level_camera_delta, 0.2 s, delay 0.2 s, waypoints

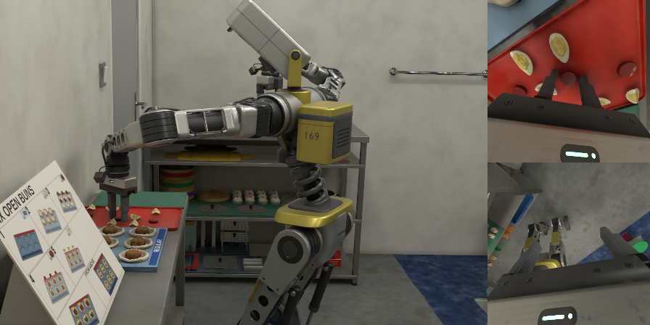R 98 294 2269, 0 100 0, 52 0 85, 110. L -349 551 1770, 0 100 0, -79 0 62, 40. Camera 1429, 1 21 98, 100 -3 0

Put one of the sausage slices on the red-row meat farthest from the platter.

R500501500500500500500 L500501500499499500500
